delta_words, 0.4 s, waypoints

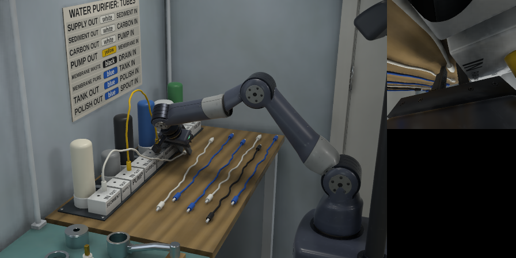R -34 710 1749, 31 77 56, -87 0 49, 26. Base. Camera 1526, 0 34 94, 100 0 0

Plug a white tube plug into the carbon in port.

R near 1 tipaway 0 close 26 B500500500
